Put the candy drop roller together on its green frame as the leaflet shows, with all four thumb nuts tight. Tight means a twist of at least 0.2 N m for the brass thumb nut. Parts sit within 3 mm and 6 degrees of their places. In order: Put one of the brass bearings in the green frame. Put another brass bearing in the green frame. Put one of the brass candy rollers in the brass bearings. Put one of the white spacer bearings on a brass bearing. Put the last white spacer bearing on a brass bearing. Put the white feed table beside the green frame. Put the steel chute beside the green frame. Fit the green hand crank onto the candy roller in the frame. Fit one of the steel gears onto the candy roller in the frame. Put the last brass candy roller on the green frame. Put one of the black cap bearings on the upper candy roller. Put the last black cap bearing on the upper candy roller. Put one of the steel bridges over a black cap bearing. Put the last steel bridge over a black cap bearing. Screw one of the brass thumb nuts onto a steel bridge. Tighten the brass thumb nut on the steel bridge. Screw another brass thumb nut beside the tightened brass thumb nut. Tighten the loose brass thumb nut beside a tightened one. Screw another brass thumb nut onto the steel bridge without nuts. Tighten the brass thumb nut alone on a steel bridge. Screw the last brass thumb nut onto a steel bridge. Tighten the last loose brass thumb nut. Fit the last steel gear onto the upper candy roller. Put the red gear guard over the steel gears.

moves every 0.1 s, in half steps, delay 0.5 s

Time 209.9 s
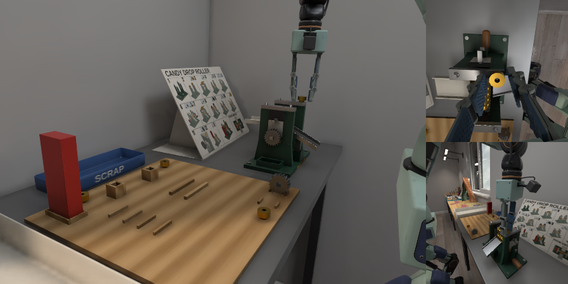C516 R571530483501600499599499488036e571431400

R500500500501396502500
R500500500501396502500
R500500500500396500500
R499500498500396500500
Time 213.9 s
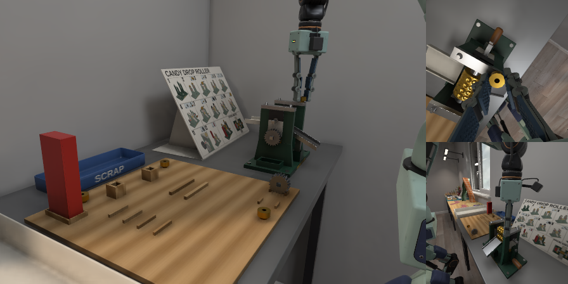C516 R571530483501600499598500518023e574431401

R498498501501604497500
R498498501501606497500
R498498501499608498500
R498498501500604500500
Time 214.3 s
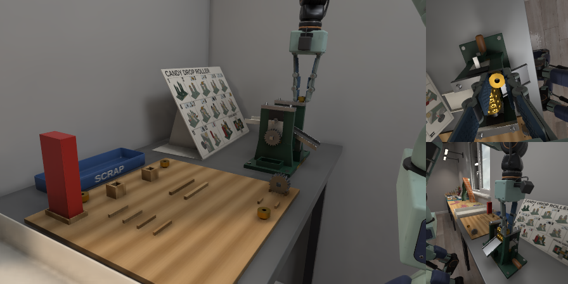C516 R571530483500600499581499441023e569432400

R498498501502584499500
R498498501501562497500
R499498503500544500500
R499498503500532500500
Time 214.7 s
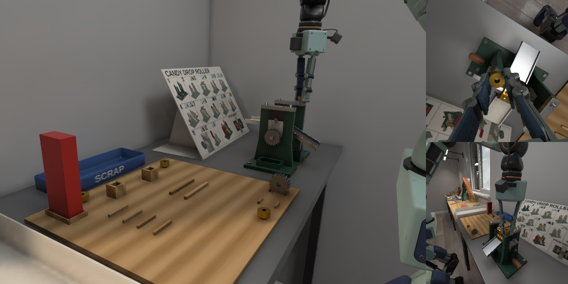C516 R571531483501600499515499401023e563434400

R499498503500528500500
R499498503500526500500
R499498503502526499500
R501498502502524499500
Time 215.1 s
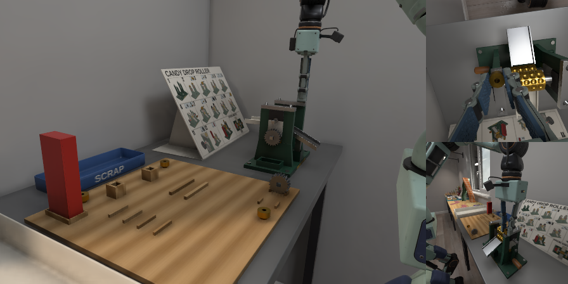C516 R571531483501600499459499409023e558436400

R501498502500516500500
hold
hold
R502498499500500500515
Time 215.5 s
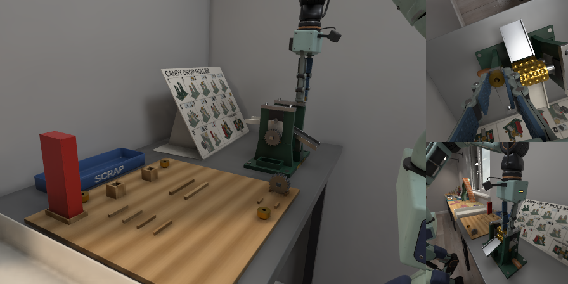C516 R571531483501600499442499419024e556437400

R502498499500500500512
hold
hold
R500498500
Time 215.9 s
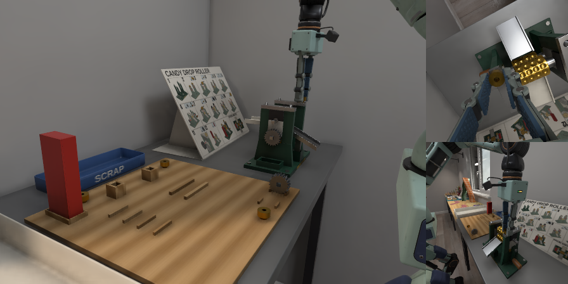C516 R571531483501600499435500424024e555438400

R500486500
R499470498500496500500
R492444490500488500500
R485426481500478500500
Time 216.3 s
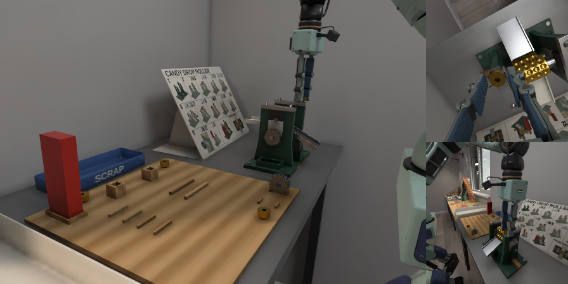C516 R571530483501600499435500424037e555437400

R475430463500460500500
R463452445500446500500
R453484435498438501500
R450514429498438501503
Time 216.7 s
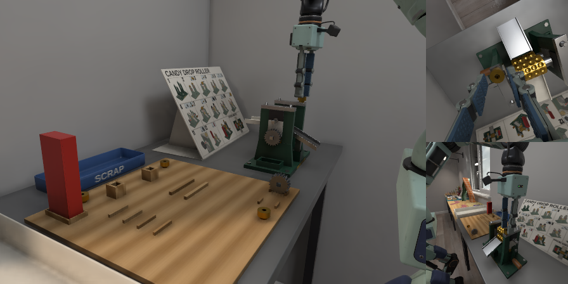C516 R571526482501600499436500423037e556437399

R449538428498438501500
R450546425498438501500
R451552422500438500500
R451552419500438500500
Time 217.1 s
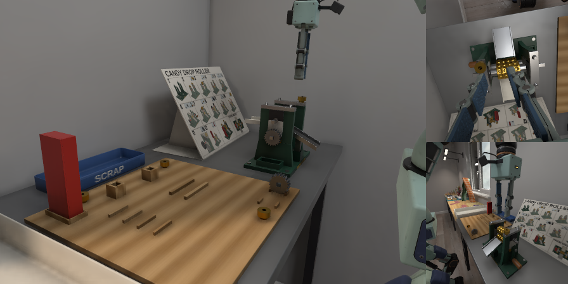C516 R565513473501600500464500407037e561429389

R454552416498438501500
R456552412498438501500
R462550409498440501500
R464550406498440501500
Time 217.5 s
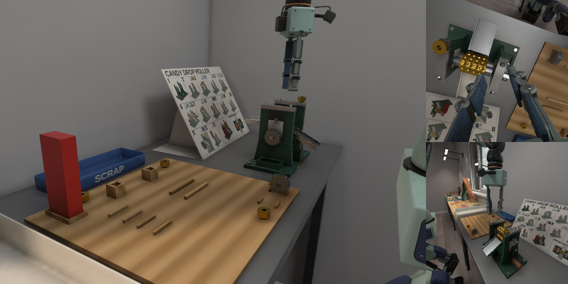C516 R553521458501600500512500401040e566423377

R468550404498442501500
R472548403500444500500
R474546403501444502500
R476546402498444501500
